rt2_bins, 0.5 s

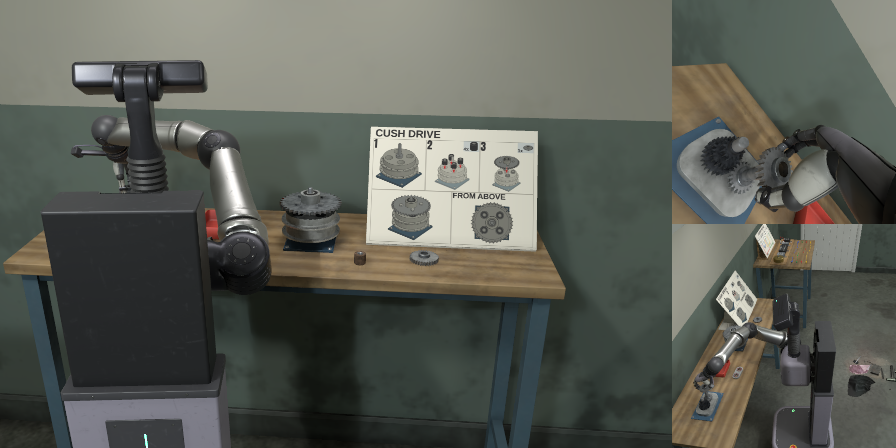R 513 169 944, 0 -3 -100, 99 -12 0, 50, tips 12 8 105, 20 70 105, 5 72 105, -9 36 47. Base. Camera -1062 -283 1515, 92 -4 -39, -4 -100 1

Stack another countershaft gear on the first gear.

0 128 130 115 121 127 132 142 128 128 128 128 128 128 128 128 128 128 128 128 128 128 128
